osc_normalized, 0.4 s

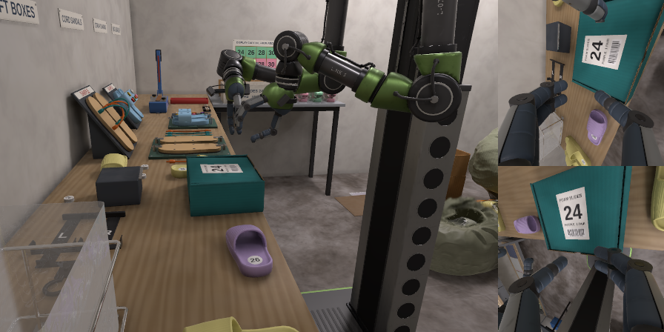R 416 -81 194, -1 43 -90, 1 -90 -43, 40, tips 0 -29 146, 12 27 147, -12 28 147. L 408 52 217, 69 -3 -73, -73 -6 -68, 40, tips 0 29 146, 12 -28 147, -12 -28 147. Base. Camera 578 941 428, -18 -93 -33, -98 19 2

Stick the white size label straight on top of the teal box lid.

[0.000, 0.000, 0.000, 0.000, 0.000, 0.000, 0.37, 0.000, 0.000, 0.000, 0.000, 0.000, 0.000, 0.000, 0.000, 0.000, -0.297, -0.151, -0.350, 0.055, 0.005, -0.013, 0.36, 0.000, 0.000, 0.000, 0.000, 0.000, 0.000, 0.000, 0.000, 0.000, 0.000, 0.000, 0.000]
